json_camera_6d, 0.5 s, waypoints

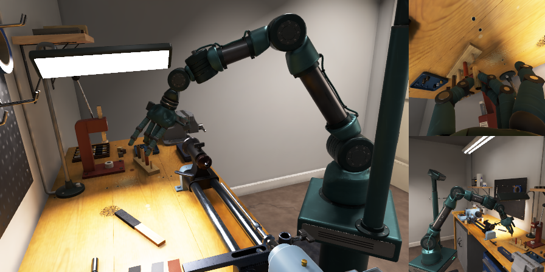R -187 25 999, -43 86 28, -32 15 -94, 4, tips 0 -14 144, 35 77 145, 12 9 147, -12 7 147, -35 77 145. Camera 447, -5 -95 -32
{"arm": {"position": [-0.187, 0.025, 0.999], "rotation": [0.844, 0.492, -0.213, -0.321, 0.147, -0.935], "gripper": 0.004, "thumb": [0.000, -0.014, 0.144], "index": [0.035, 0.077, 0.145], "middle": [0.012, 0.009, 0.147], "ring": [-0.012, 0.007, 0.147], "little": [-0.035, 0.077, 0.145]}}

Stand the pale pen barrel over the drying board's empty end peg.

{"arm": {"position": [-0.194, 0.041, 1.003], "rotation": [0.885, 0.396, -0.244, -0.345, 0.207, -0.915], "gripper": 0.000, "thumb": [0.000, -0.008, 0.142], "index": [0.035, 0.078, 0.145], "middle": [0.012, 0.001, 0.144], "ring": [-0.012, 0.004, 0.146], "little": [-0.035, 0.078, 0.145]}}
